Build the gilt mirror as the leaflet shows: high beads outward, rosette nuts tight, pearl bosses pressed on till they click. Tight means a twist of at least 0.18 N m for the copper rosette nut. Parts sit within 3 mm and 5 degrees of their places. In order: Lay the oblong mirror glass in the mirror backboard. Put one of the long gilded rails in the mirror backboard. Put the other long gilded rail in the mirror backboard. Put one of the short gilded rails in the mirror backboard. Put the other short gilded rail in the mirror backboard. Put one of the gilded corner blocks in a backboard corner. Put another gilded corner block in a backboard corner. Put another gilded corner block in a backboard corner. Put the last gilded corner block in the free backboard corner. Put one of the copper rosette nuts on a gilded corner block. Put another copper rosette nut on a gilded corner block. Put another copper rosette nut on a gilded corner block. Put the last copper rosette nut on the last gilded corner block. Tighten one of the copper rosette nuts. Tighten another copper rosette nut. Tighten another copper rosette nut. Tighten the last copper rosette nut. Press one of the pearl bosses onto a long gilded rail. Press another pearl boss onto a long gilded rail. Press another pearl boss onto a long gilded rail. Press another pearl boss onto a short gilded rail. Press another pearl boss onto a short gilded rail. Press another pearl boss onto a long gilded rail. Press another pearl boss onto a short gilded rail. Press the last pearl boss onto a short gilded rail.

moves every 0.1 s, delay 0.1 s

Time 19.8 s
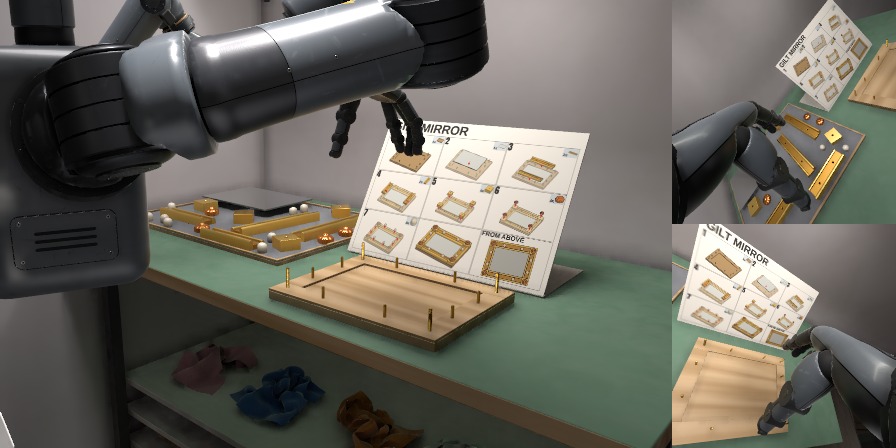C514 R514530501500600501590499543096t517487622i529606624m506607625r482607621e521492406 L441519583500600501410501457096t517513622i529394623m506393625r482393621e367542551

hold
R500497500 L500497500
R500490500e500491500 L500490500e500490500
R500482500e500482500 L500482499e500482500
R500477499e500478500 L500477499e500478501
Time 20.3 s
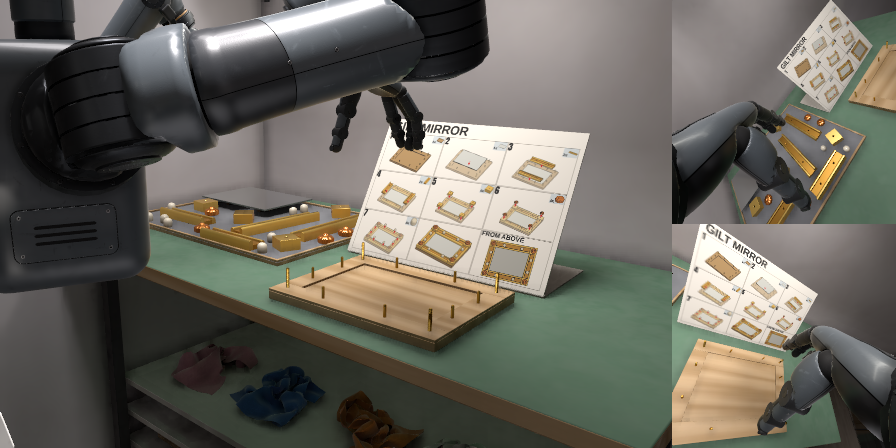C514 R514527501500600501590499543096t517487622i529606624m506607625r482607621e521490406 L441516583500600501410501457096t517513622i529394623m506393625r482393621e367540552

R500477499e500479500 L499477499e501478501
R500480500e500479500 L500480500e500480500
R500487500e501483500 L500487500e499485498
L500495500
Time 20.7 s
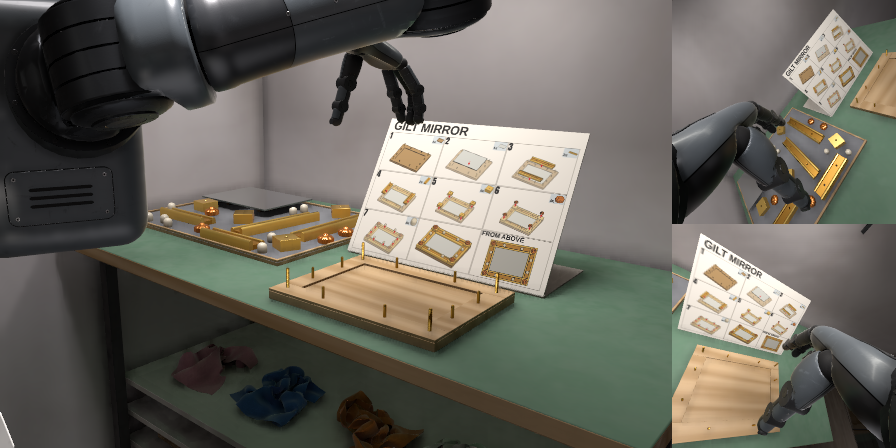C514 R514518501500600501590499543096t517487622i529606624m506607625r482607621e521481406 L441506582500600501410501457096t517513622i529394623m506393625r482393621e367530552

hold
R500500500
hold
hold
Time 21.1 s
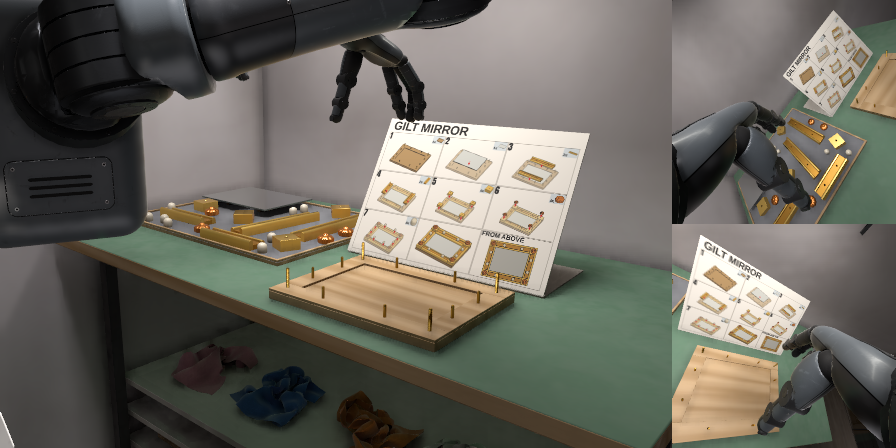C514 R514517501500600501590499543096t517487622i529606623m506607625r482607621e521479406 L441506582500600501410501457096t517513622i529394623m506393625r482393621e367529551

B500500499
B500500495
B500500489
B500500480
B500500473
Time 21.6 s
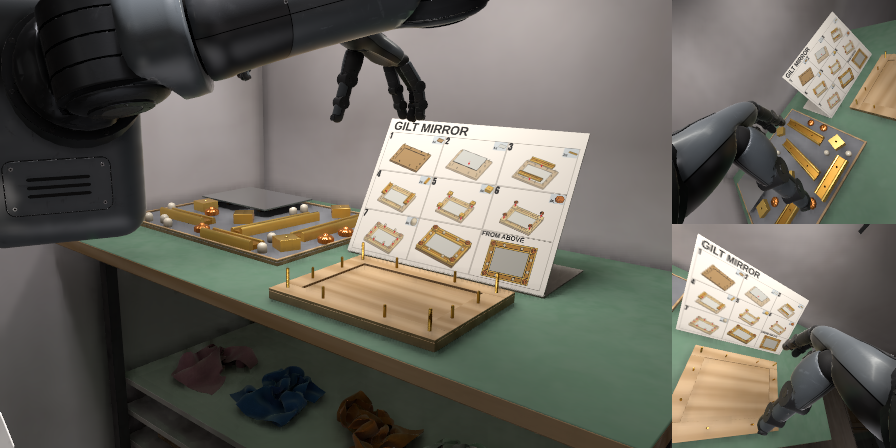C514 R515517499500600501591499541096t517487622i529606623m506607625r482607621e521479404 L443506582500600501409501458096t517513622i529394623m506393625r482393621e369529552

B500500466
R501500498 L501499499 B500500461
B500500455
L501500499 B500500449
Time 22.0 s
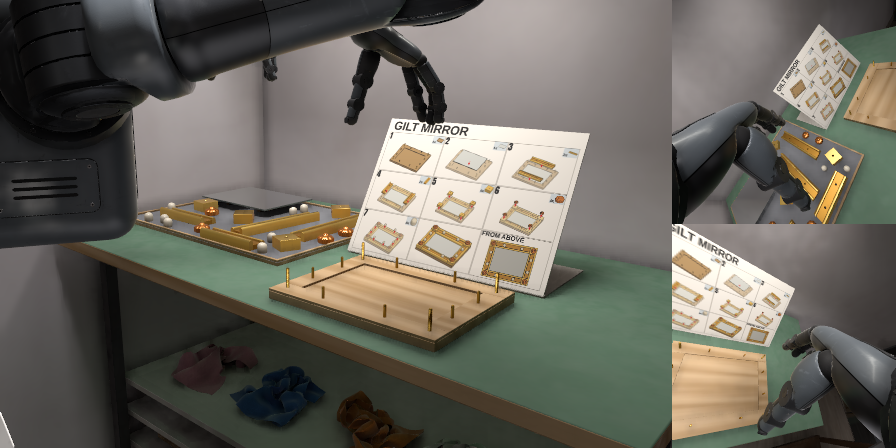C514 R521517488500600500595499532096t517487622i529606623m506607625r482607621e517479393 L457506578500600501405501467096t517513622i529394623m506393625r482393621e380528555

B500500443
B500500438
B500500434
B500500430
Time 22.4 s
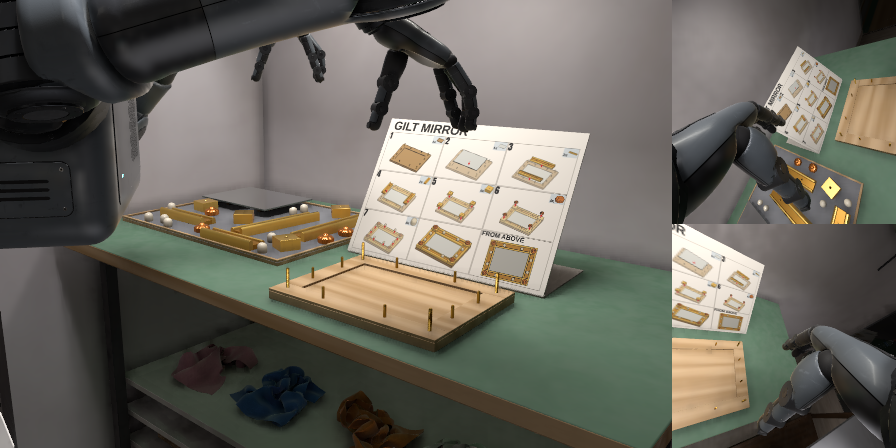C514 R528517468501600500599499515096t517487622i529606623m506607625r482607621e509479375 L482506567500600501401501484096t517513622i529394623m506393625r482393621e402528558

R500499499 B500500426
L501499499 B500500423
B500500421
B500500419
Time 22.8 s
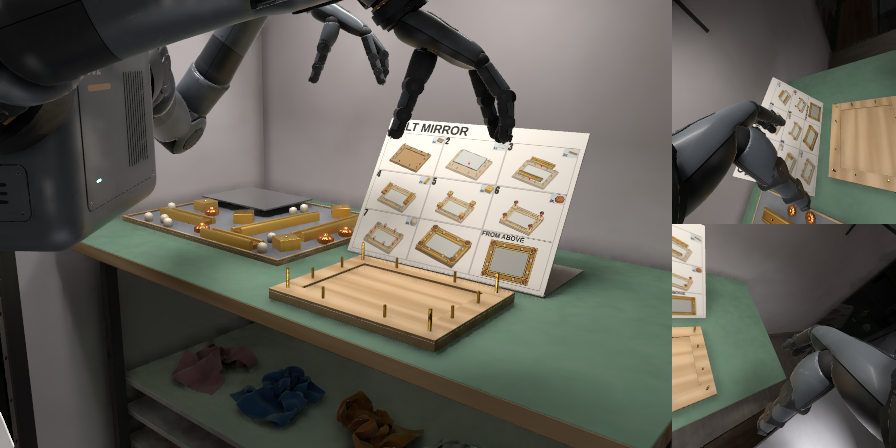C514 R533517440501600500600499493096t517487622i529606623m506607625r482607621e493479354 L510506547501600501400500506096t517513622i529394623m506393625r482393621e430528557

L499500500 B500500417
B500500416
B500500416
B500500417
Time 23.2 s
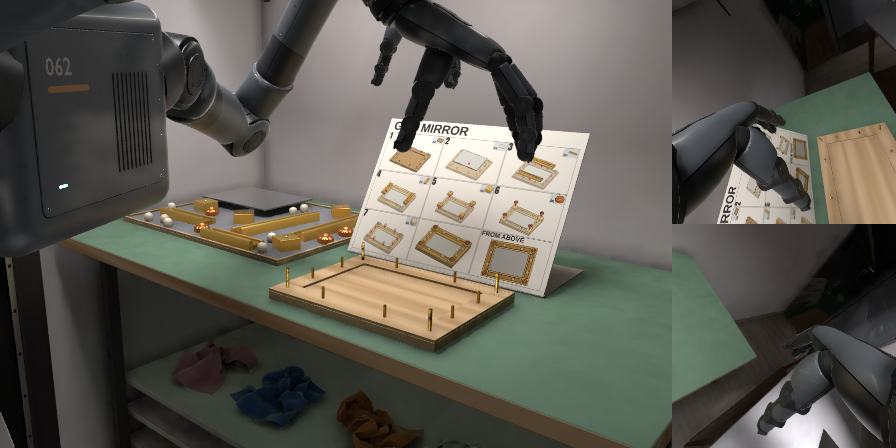C514 R531517409501600500595499468096t517487622i529606623m506607625r482607621e470479335 L535506518501600501405500531096t517513622i529394623m506393625r482393621e460528547

B500500419
R499500500 B500500421
B500500423
B500500426
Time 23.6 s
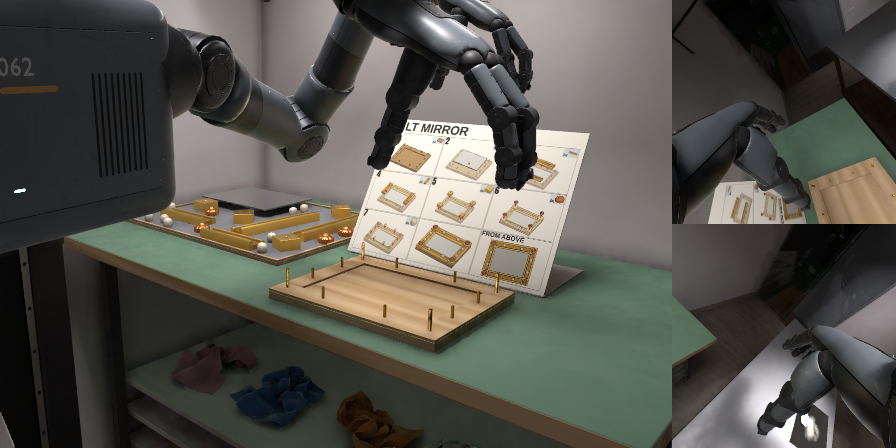C514 R520517379501600500584499446096t517487622i529606623m506607625r482607621e444479323 L552506484501600500416500554096t517513622i529394623m506393625r482393621e486528531

B500500430
B500500435
B500500440
B500500445
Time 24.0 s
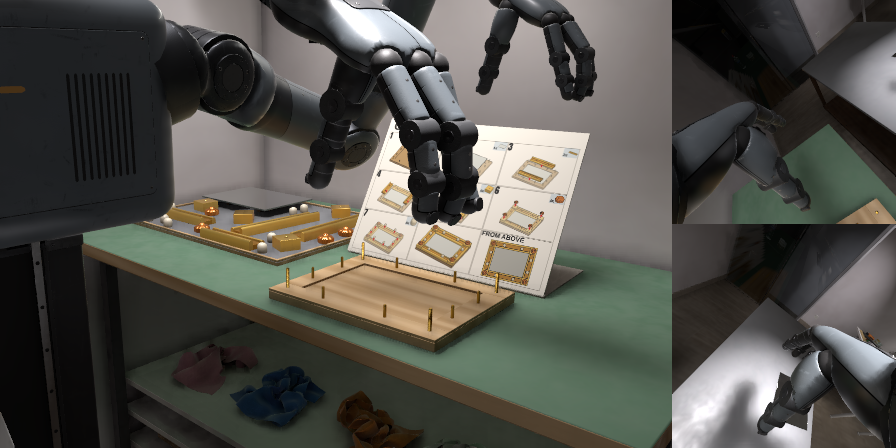C514 R506517356501600500570499429096t517487622i529606623m506607625r482607621e419479318 L559506452501600500429500571096t517513622i529394623m506393625r482393621e505528512

B500500450
R500500501 L500500501 B500500456
R501500501 B500500462
B500500469
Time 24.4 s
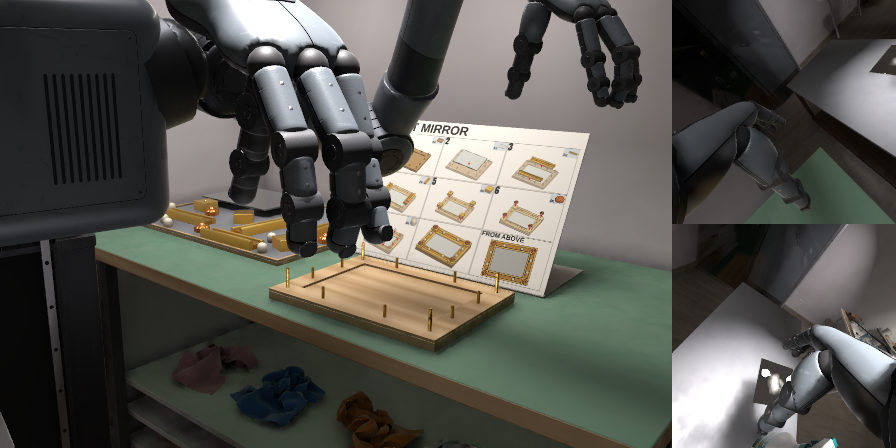C514 R492517342501600500558499419096t517487622i529606623m506607625r482607621e400479317 L560506428501600500441500581096t517513622i529394623m506393625r482393621e516528496

L500500501 B500500476
B500500483
R500499501 L500500502 B500500489
B499500496
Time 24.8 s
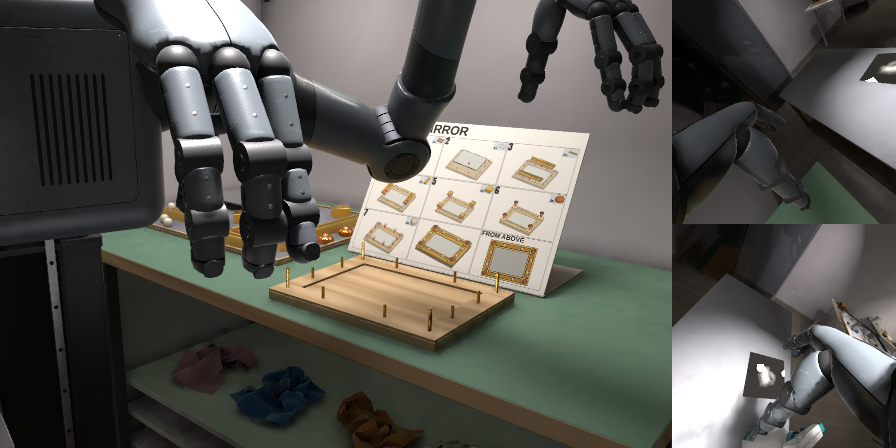C514 R485517336501600500552499414096t517487622i529606623m506607625r482607621e391479319 L559506416501600500448500585096t517513622i529394623m506393625r482393621e521528487

R501500501 B493500500
B483500501
B472500501
B461500501
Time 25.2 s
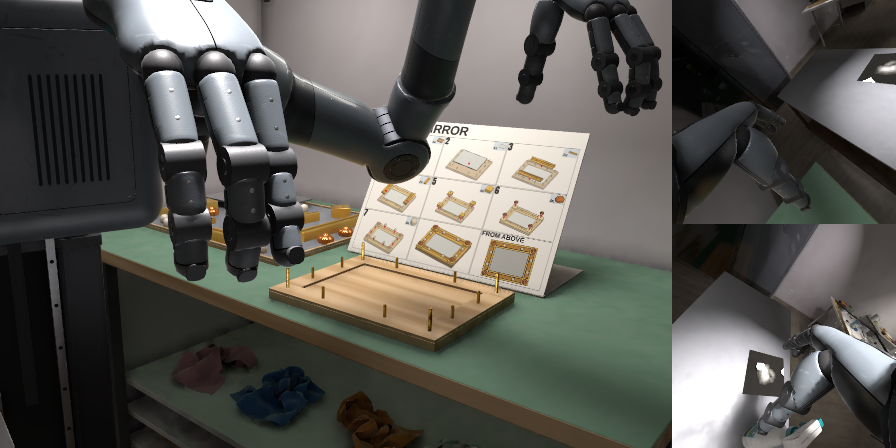C514 R483518337500600500551500414096t517487622i529606623m506607625r482607621e389479322 L558506417501600500449500586096t517513622i529394623m506393625r482393621e519529489

B452500501
B445500500
B440500500
B437500500
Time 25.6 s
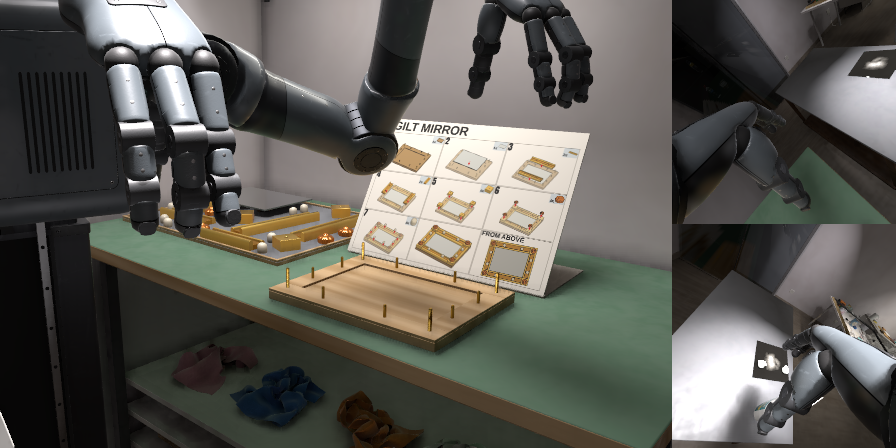C514 R472517356501600500551500414096t517487622i529606623m506607625r482607621e378479339 L547506436501600500448500586096t517513622i529394623m506393625r482393621e509528507

L499499501 B436500500
B437500500
B440500500
R500500499 B445500500
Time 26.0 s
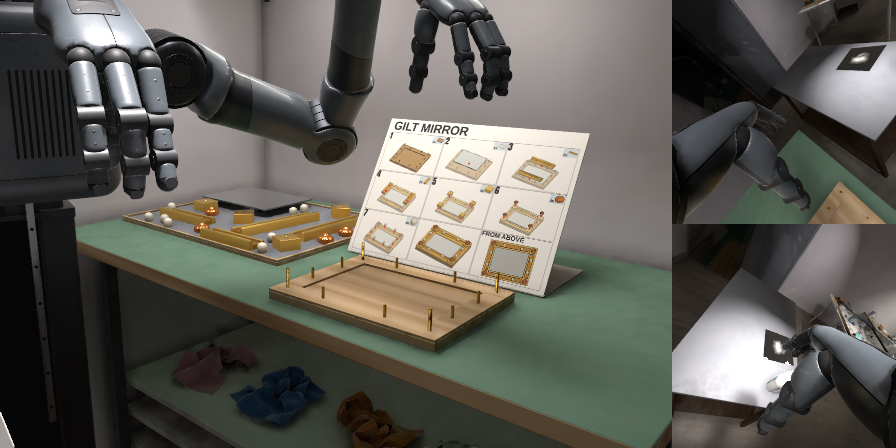C514 R458517380501600500551499414096t517487622i529606623m506607625r482607621e364479363 L532506461501600500448501586096t517513622i529394623m506393625r482393621e494528531

B452500501
B461500501
B471500500
B481500500
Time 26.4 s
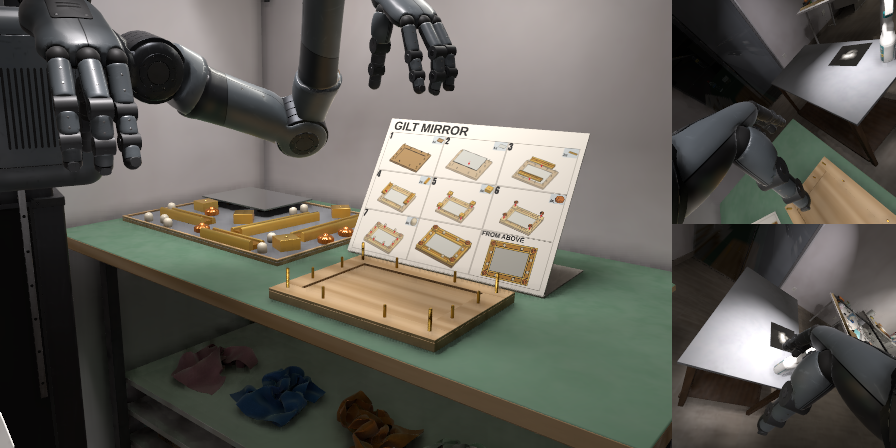C514 R446517399501600499551499414096t517487622i529606623m506607625r482607621e353479382 L521505480501600500448501586096t517513622i529394623m506393625r482393621e483529550

hold
hold
hold
hold
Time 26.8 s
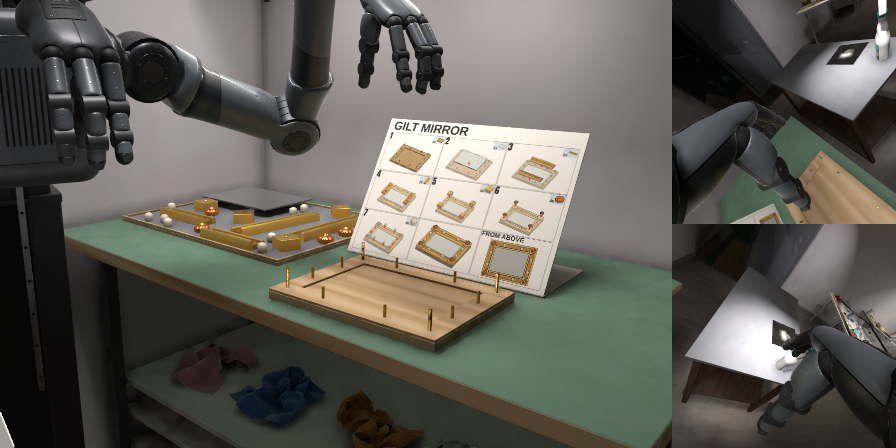C514 R444517403501600499551499414096t517487622i529606623m506607625r482607621e350479386 L518505484501600500448501586096t517513622i529394623m506393625r482393621e480529554

hold
hold
hold
hold
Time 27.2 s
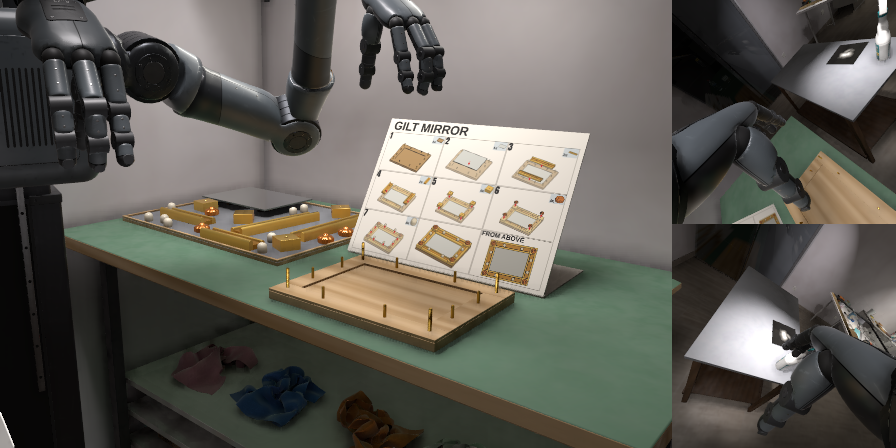C514 R444517403501600500551499414096t517487622i529606623m506607625r482607621e350479386 L518505483501600500448501586096t517513622i529394623m506393625r482393621e480528554

hold
R500501501501500500500
R500502505503501499500
R501505509507502498500
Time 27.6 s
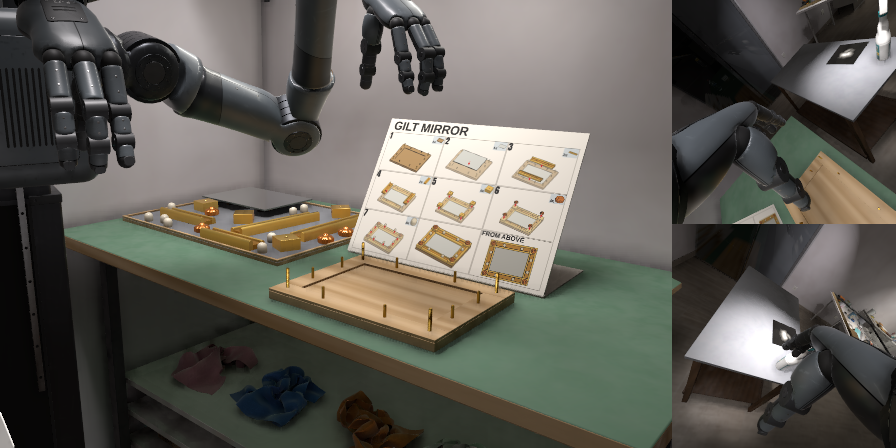C514 R444517403501600500551500414096t517487622i529606623m506607625r482607621e351479386 L519506483501600500448501586096t517513622i529394623m506393625r482393621e480528554

R502508512511502497500e498506498
R502511516515503496500e497506498
R502511521519505496500e497510497
R503510526523507496500e498512497
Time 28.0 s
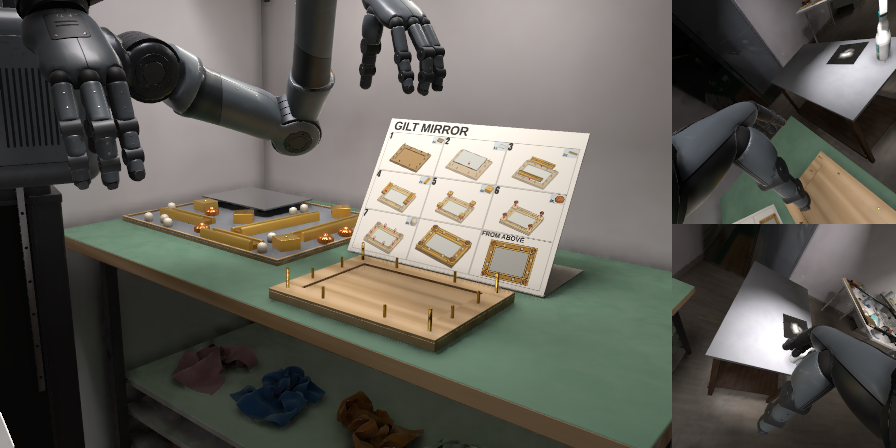C514 R446521409505599516548511413096t517487622i529606623m506607625r482607621e350481385 L519506483501600500448501586096t517513622i529394623m506393625r482393621e480528554

R504509530527509495500e496512497
R504507532531512496500e494516496
R504502533535515497500e494519496
R506496532539517498500e493521496
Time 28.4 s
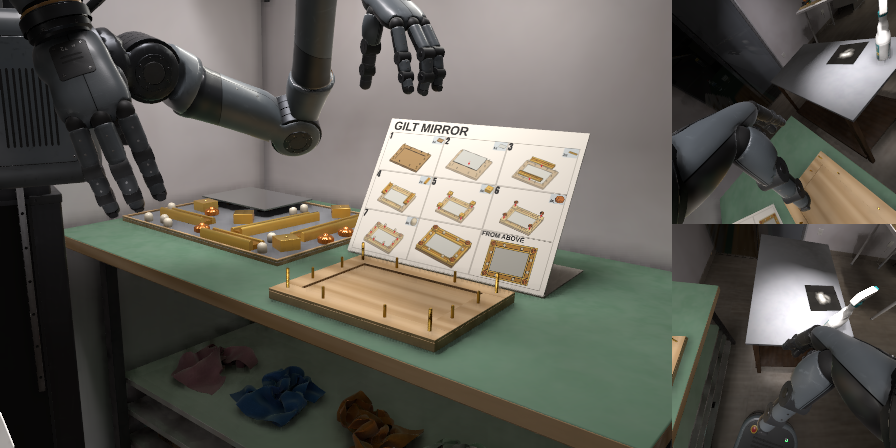C514 R448524423517584552538543418096t517487622i529606623m506607625r482607621e349487384 L519506483501600500448501586096t517513622i529394623m506393625r482393621e480529554

R508491530543520500500e491522496
R509485526546523502500e490524496
R511479518549526505500e491527498
R514474508552528509500e490527499
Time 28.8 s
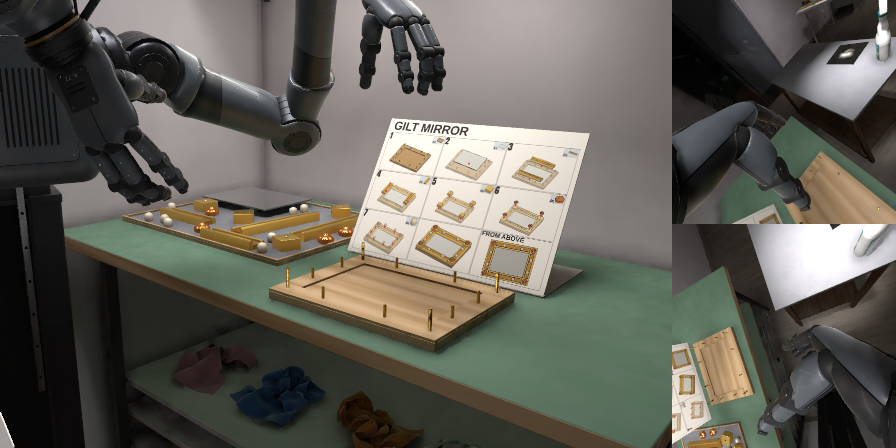C514 R452519438539538584518586452096t517487622i529606623m506607625r482607621e345497382 L519506483501600500448501586096t517513622i529394623m506393625r482393621e480528554

R516472497555529512500e490526500
R518471484558530515500e489526501
R519472471561530518500e487527502
R519474459563529519500e488526503
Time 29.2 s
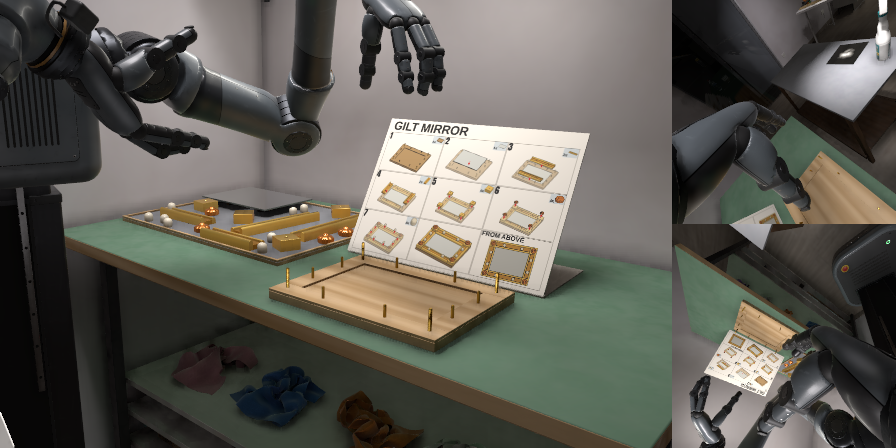C514 R460505436573482566496595530096t517487622i529606623m506607625r482607621e341508382 L519506483501600500448501586096t517513622i529394623m506393625r482393621e480528554

R518477449564528520500e487522503
R516481442565527521500e488518503
R512486438566525520500e488515503
R507491437566524519500
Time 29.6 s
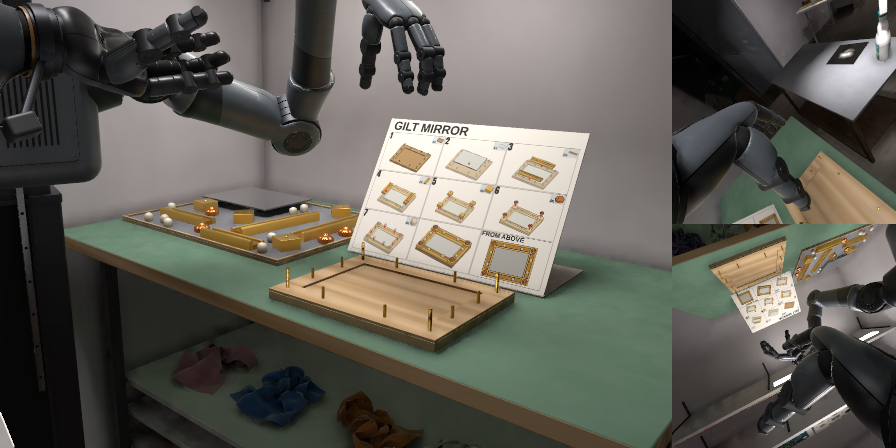C514 R469494413597475502505527596096t517487622i529606623m506607625r482607621e336516383 L519506483501600500448501586096t517513622i529394623m506393625r482393621e480529554

R501497439566523520500
R496503446564521519500
R492509455560520517500
R488513465554520516500e492506502
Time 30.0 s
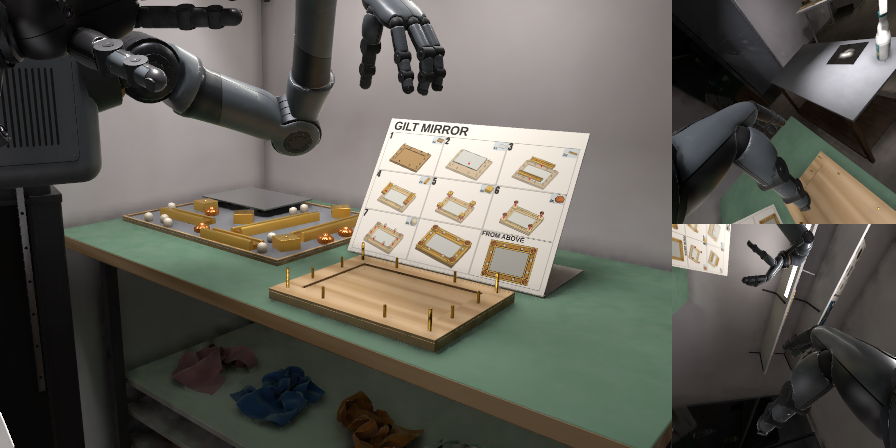C514 R470494385591525467541441570096t517487622i529606623m506607625r482607621e331519384 L519506483501600500448501586096t517513622i529394623m506393625r482393621e480528554

R484516473548519516500e492503501
R480519479543519516500e491502501
R476519482538520515500
R473519485533520514500
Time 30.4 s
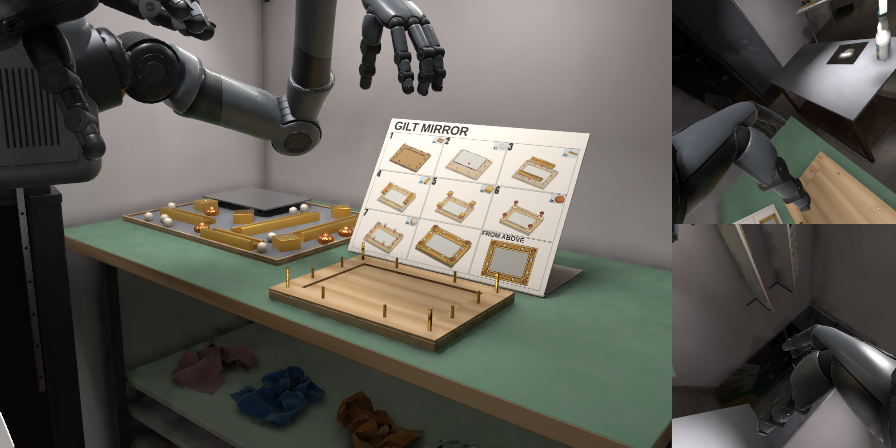C514 R461504372569570482570429491096t517487622i529606623m506607625r482607621e326520384 L519506483501600500448501586096t517513622i529394623m506393625r482393621e480528554

R471518488528520514500
R470516489524520513500
R469514491520519512500e492500501
R469512492517519512500e494501501
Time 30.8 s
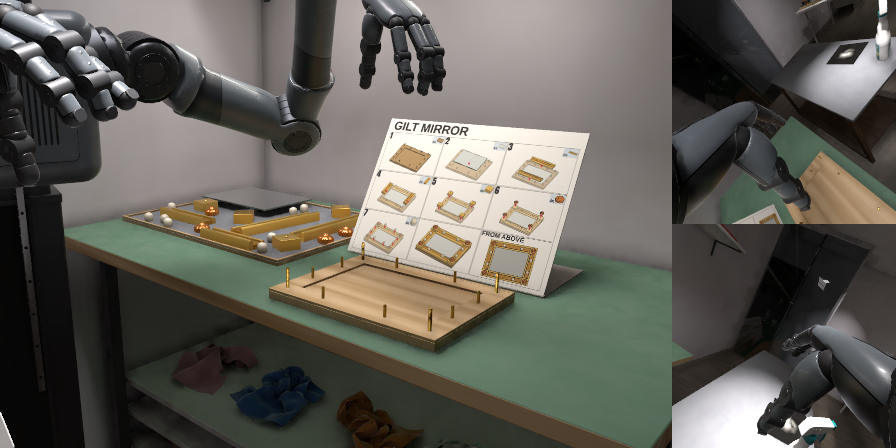C514 R449512367553585496572453448096t517487622i529606623m506607625r482607621e323519385 L518506483501600500448501586096t517513622i529394623m506393625r482393621e480528554

R470510494515518511500
R471509495513517510500
R473508496511516509500
R475506498509514508500e496501501
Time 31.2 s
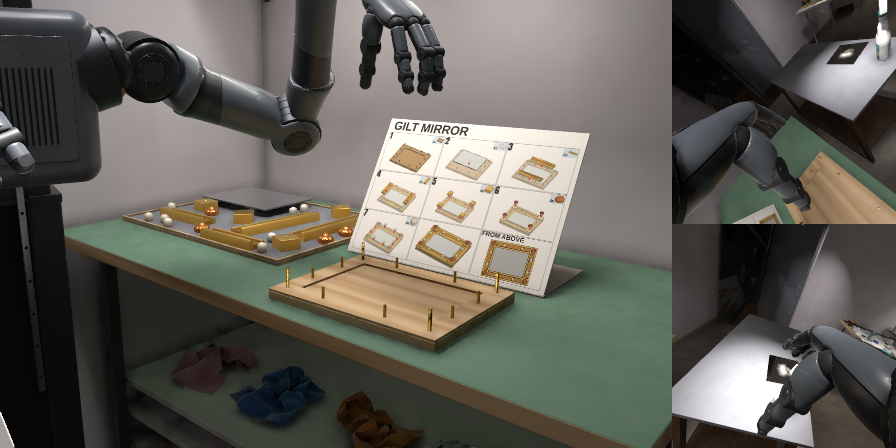C514 R436517365539592506559480422096t517487622i529606623m506607625r482607621e320519385 L519506483501600500448501586096t517513622i529394623m506393625r482393621e480528554

R478505499507512507500
R481504499506511506500
R484502499504509505500
R488501499503506504500
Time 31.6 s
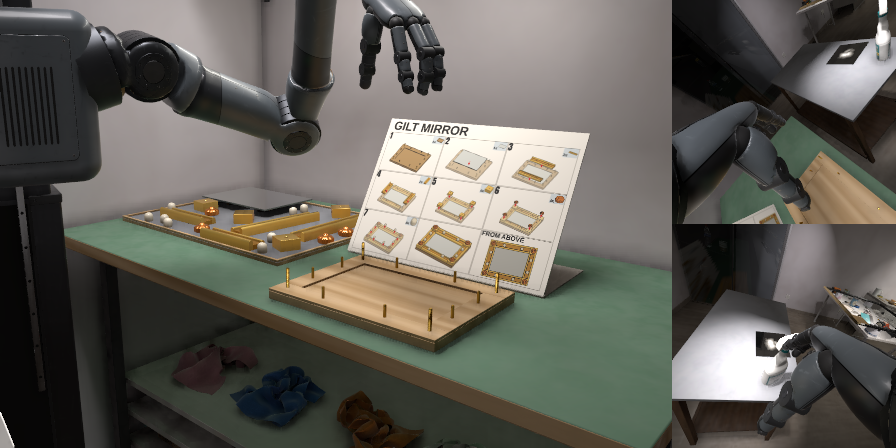C514 R425520365532594511543496410096t517487622i529606623m506607625r482607621e318518385 L518506483501600500448501586096t517513622i529394623m506393625r482393621e480528554

R491501500502504502500
R495501500501503501500
hold
hold
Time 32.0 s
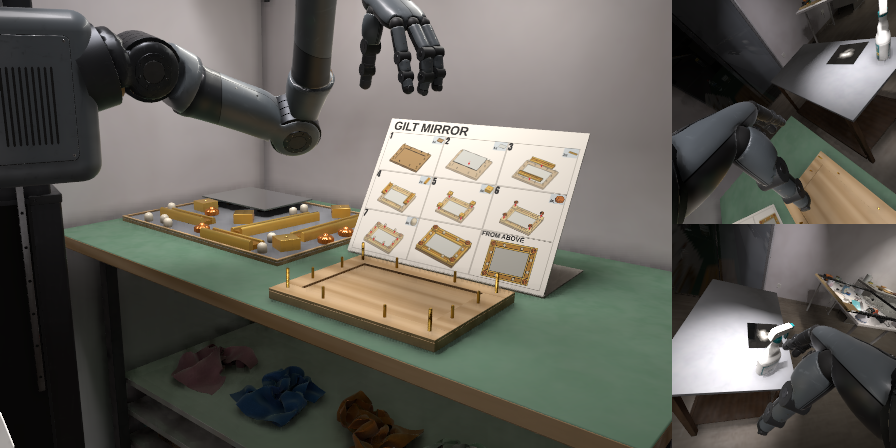C514 R421520364529595512536500407096t517487622i529606623m506607625r482607621e316518385 L518506483501600500448501586096t517513622i529394623m506393625r482393621e480528554

hold
L500500500
L501503498500498502500
L503508494499495504500e502505494
L506513489498491506500e502509491
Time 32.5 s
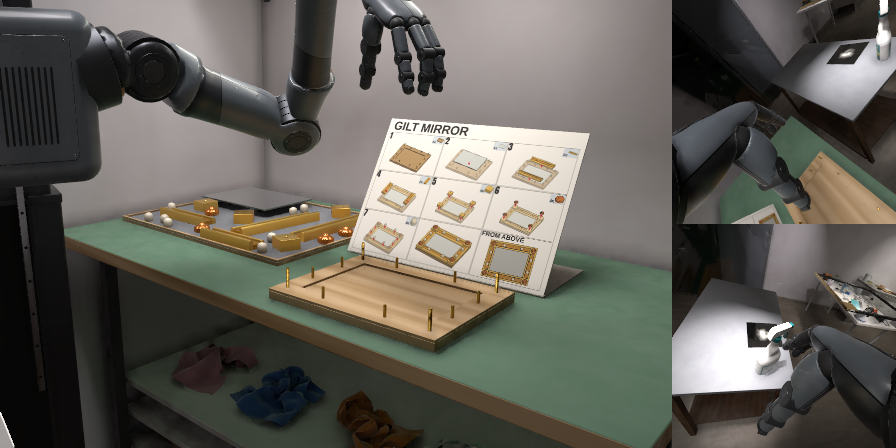C514 R421520364529595512536500407096t517487622i529606623m506607625r482607621e316518385 L519506483500600500447500585096t517513622i529394623m506393625r482393621e480528554

L508519485498488508500e502511489
L508524480498485511500e502513485
L507528474498482512500e503515481
L506532468498480512500e503517477
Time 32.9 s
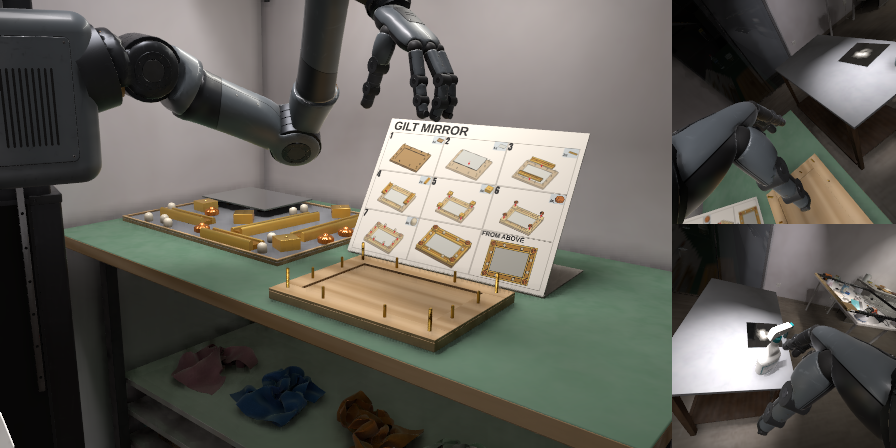C514 R421520364529595511536500407096t517487622i529606623m506607625r482607621e317518385 L521514476487599496433494574096t517513622i529394623m506393625r482393621e481533549

L504534462499479512500e502519474
L500535456499478512500e502517470
L495536451500477510500e501516468
L490535447500477508500e500516466
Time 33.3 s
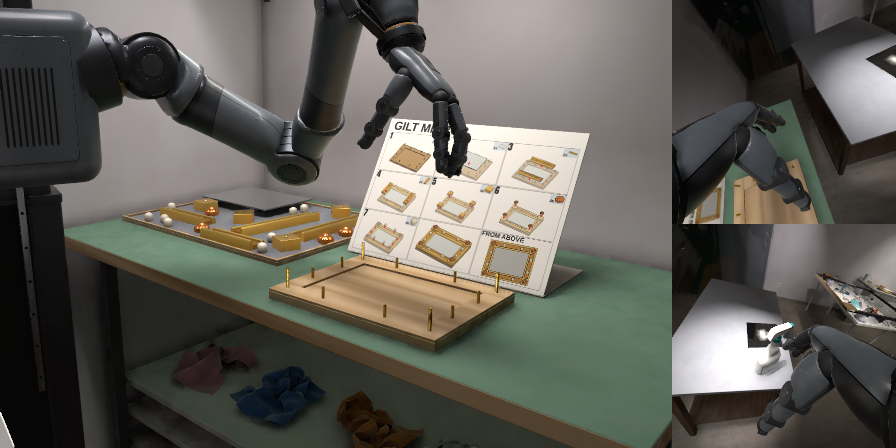C514 R421520364529595511536500407096t517487622i529606623m506607625r482607621e317518385 L523529460471595487415481550096t517513622i529394623m506393625r482393621e483540537

L485531444499478506500e499514464
L481528444499479504500e498512463
L476524445499481501500
L473519447498483499500
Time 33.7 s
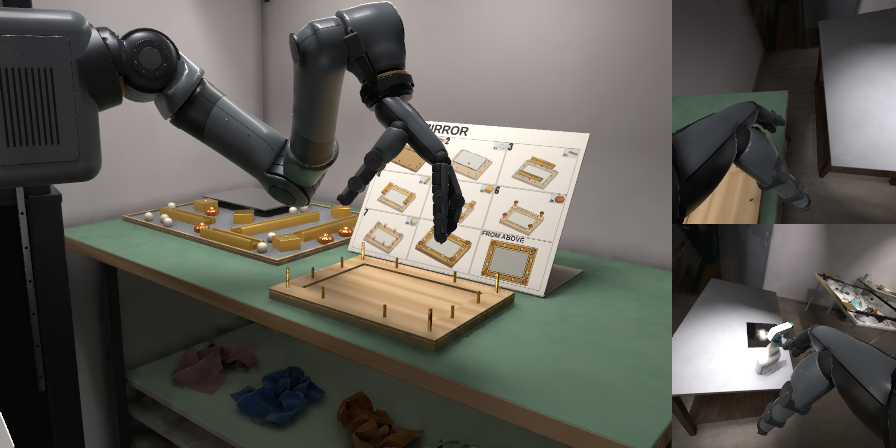C514 R421520364529595511536500407096t517487622i529606623m506607625r482607621e317518385 L517543435467592476406471519096t517513622i529394623m506393625r482393621e482546521

L471513451497484497500
L470509456496486496500e495504470
L472506462495489495500e496501475
L475503468495492495500e496501479
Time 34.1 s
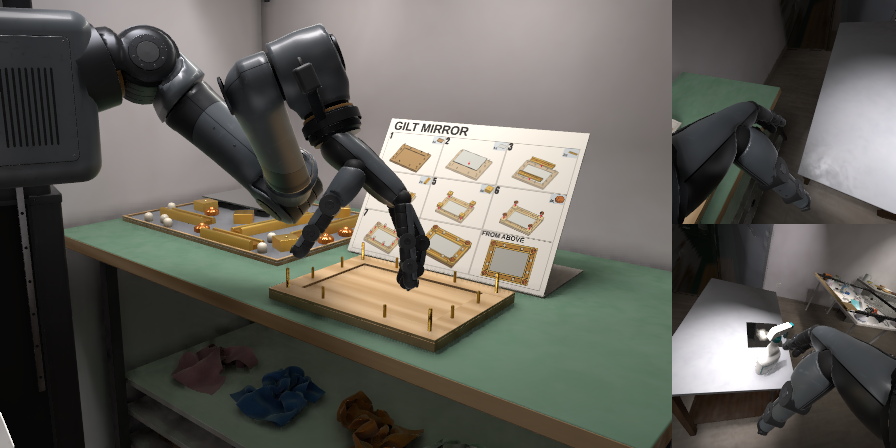C514 R421521364529595511536500407096t517487622i529606623m506607625r482607621e317518385 L504550413478591466403475497096t517513622i529394623m506393625r482393621e481549506

L478501475495494496500e496501482
L482500482496495497500e497500487
L488500489497497498500
L495500495
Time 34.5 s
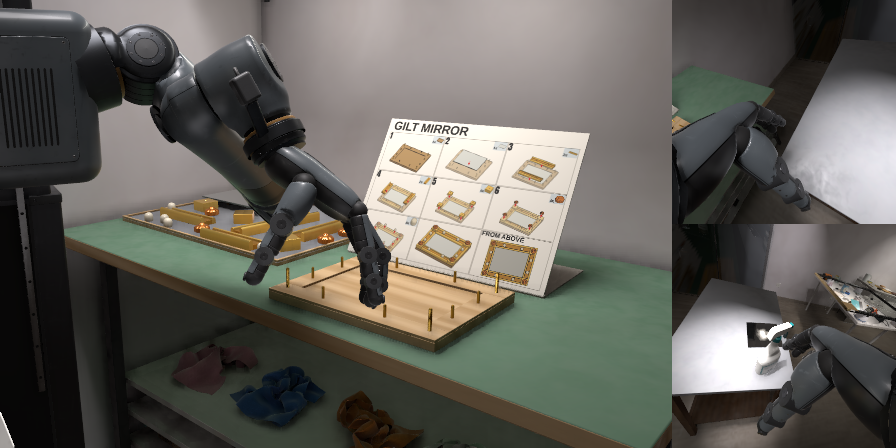C514 R421521364529595511536500407096t517487622i529606623m506607625r482607621e317518385 L495550401488590458403481488096t517513622i529394623m506393625r482393621e479549497

L499500499
L500500500500500500500
hold
hold
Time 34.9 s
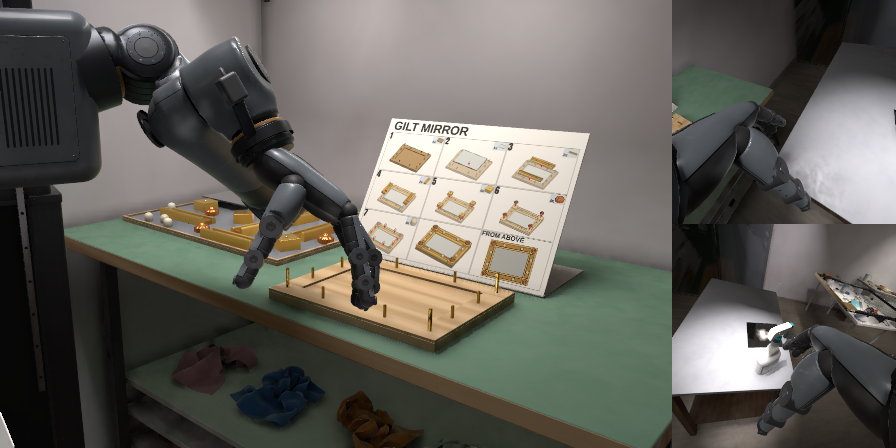C514 R421520364529595512536500407096t517487622i529606623m506607625r482607621e317518385 L494550400489589456402482487096t517513622i529394623m506393625r482393621e479549496

Le496504498
Le486512493
Le478518489
Le475518487
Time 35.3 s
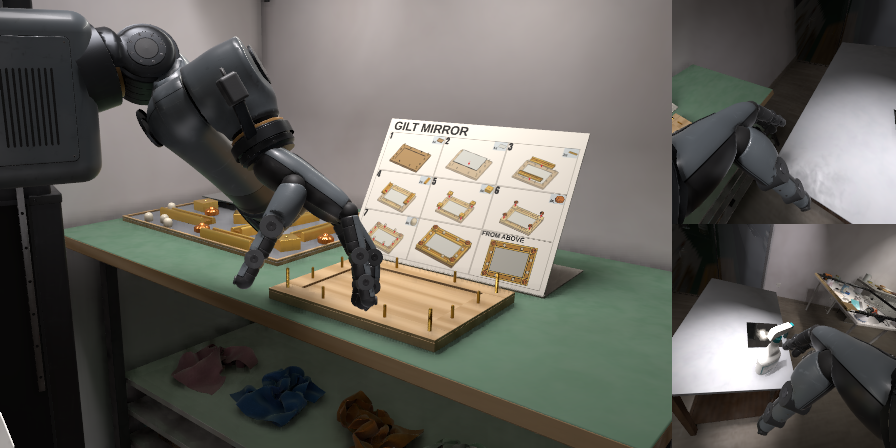C514 R421520364529595511536500407096t517487622i529606623m506607625r482607621e317518385 L494550400489589456402482487096t517513622i529394623m506393625r482393621e476551495

L500501500e474516487
Le474514487
Le482509491
hold
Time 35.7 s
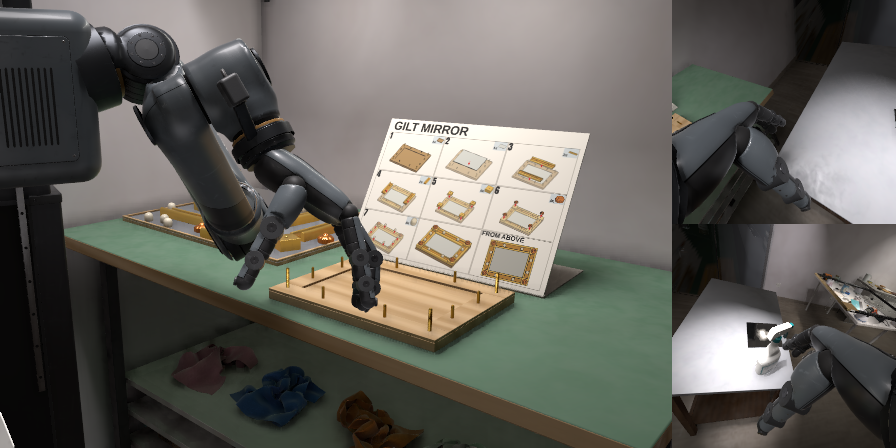C514 R421521364529595512536500407096t517487622i529606623m506607625r482607621e317518385 L494550400489589456402482487096t517513622i529394623m506393625r482393621e463559489

hold
hold
B500500502
B500500507
B500500513
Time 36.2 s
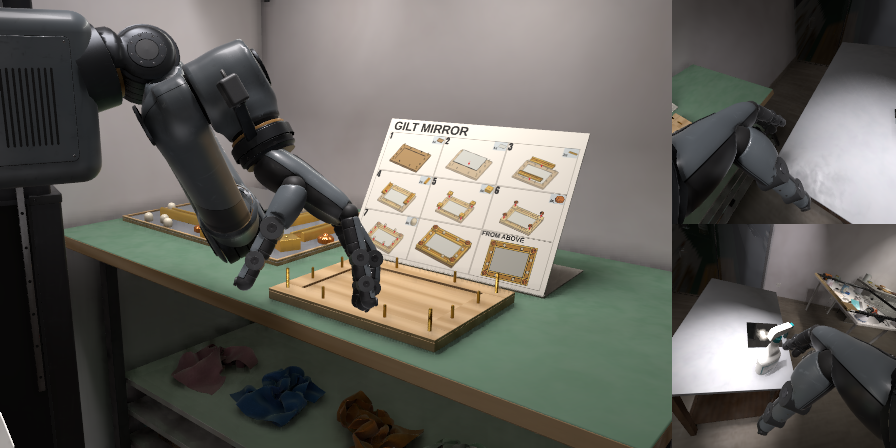C514 R421520364529595512536500407096t517487622i529606623m506607625r482607621e317518385 L494550400489589456402482487096t517513622i529394623m506393625r482393621e463559489

B500500519
B500500525
L501500501 B500500530
R501499501 B500500535
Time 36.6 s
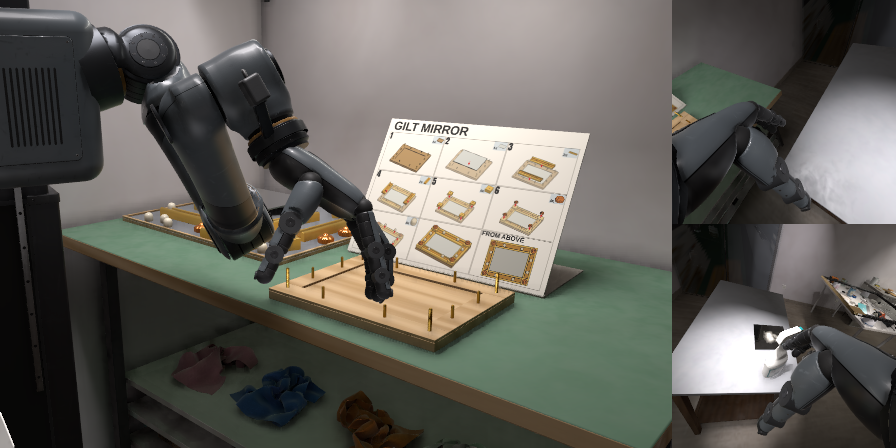C514 R428520367528595513541500409096t517487622i529606623m506607625r482607621e323518383 L499550407492589456403482482096t517513622i529394623m506393625r482393621e463559494

L500500501 B500500539
B500500544
L500500501500499500500 B500500549
B500500553
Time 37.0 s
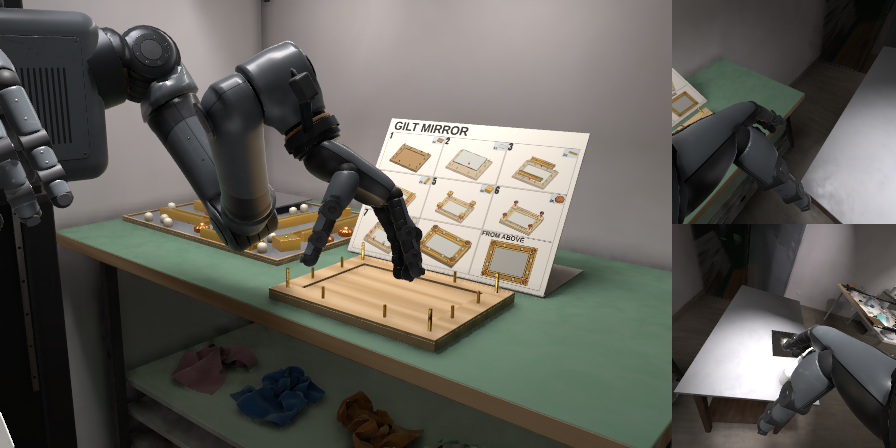C514 R444520376527595516551500414096t517487622i529606623m506607625r482607621e338518378 L509550423497589455406482471096t517513622i529394623m506393625r482393621e464559505

L500500501 B500500557
R501500501 B500500561
B500500566
B500500569
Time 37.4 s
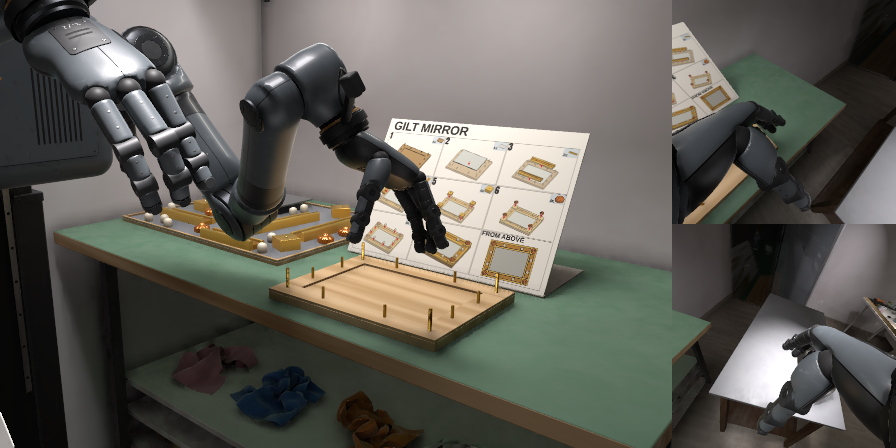C514 R465520391523595521565501424096t517487622i529606623m506607625r482607621e360518375 L521551449505589456413482454096t517513622i529394623m506393625r482393621e461559522

B500500572
R500500500500499500500 L500499501 B500500575
B500500578
L500500501 B500500580
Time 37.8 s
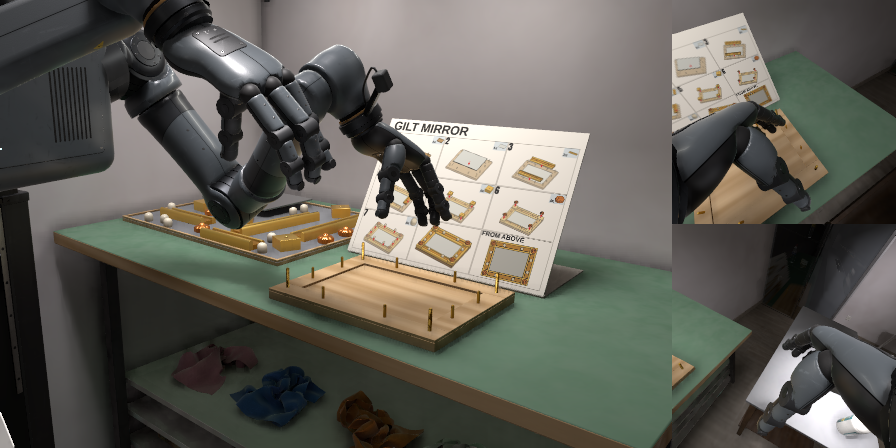C514 R489521419517595526583501444096t517487622i529606623m506607625r482607621e395518378 L529550489516589458427482434096t517513622i529394623m506393625r482393621e452559547

B500500582
B500500583
B500500584
B500500585
